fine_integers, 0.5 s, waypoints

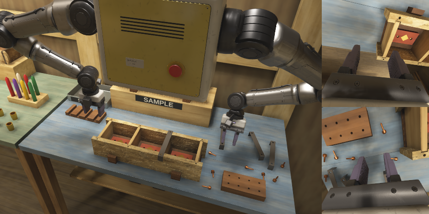R 185 -250 142, -42 2 -91, 4 100 1, 36. L 130 344 190, 0 0 -100, 0 -100 0, 61. Base. Camera -639 -188 888, 77 22 -60, 30 -95 2
18484,-25043,14162,-510,-27066,-210,3555,12964,34445,19001,-31405,-42,-9,6097,0,0,0

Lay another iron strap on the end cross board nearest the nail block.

25317,-43625,12541,-997,-27071,-223,3555,12957,34449,18978,-31399,-40,-4,6097,0,20,2
